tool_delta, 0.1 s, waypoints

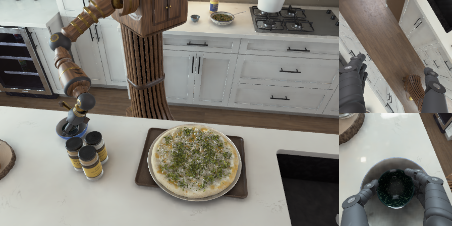R -492 917 863, -57 81 14, 24 0 97, 71, tips 0 -47 145, 23 29 146, 0 42 147, -23 38 147. L 716 454 1557, 22 92 -33, -70 -9 -71, 126, tips 0 76 145, 23 -74 147, 0 -74 147, -23 -74 147. Camera 979, 0 69 72, 100 1 0

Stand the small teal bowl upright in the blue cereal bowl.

R497500504500501500486t500513499i500500500m500488499r500490499 L500500501
